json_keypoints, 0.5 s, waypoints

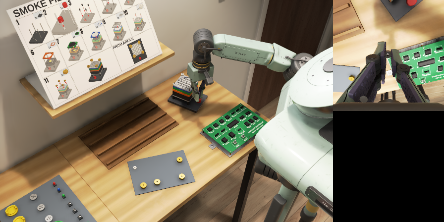R 638 -44 149, 0 1 -100, -30 -95 -1, 7. Base. Camera -129 732 1164, 54 -44 -71, -62 -78 1
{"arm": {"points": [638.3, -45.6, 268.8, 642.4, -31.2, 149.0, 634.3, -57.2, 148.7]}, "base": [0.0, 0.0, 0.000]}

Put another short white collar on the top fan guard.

{"arm": {"points": [725.6, -127.2, 272.4, 732.0, -116.4, 152.4, 718.8, -137.6, 152.3]}}
